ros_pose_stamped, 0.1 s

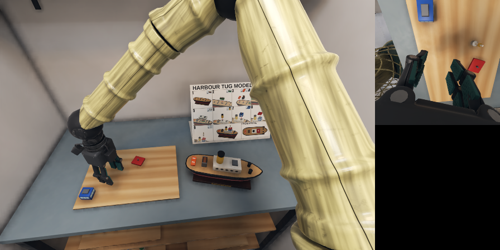R 528 227 123, 0 -1 -100, 91 -41 0, 52. Camera 135 -9 661, 76 -8 -65, -11 -99 0
pose: {position: {x: 0.5275, y: 0.2270, z: 0.1234}, orientation: {x: 0.840, y: 0.543, z: -0.005, w: 0.005}}
gripper: {position: 0.0516}

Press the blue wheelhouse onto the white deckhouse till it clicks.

pose: {position: {x: 0.5222, y: 0.2782, z: 0.1047}, orientation: {x: 0.803, y: 0.596, z: -0.002, w: 0.002}}
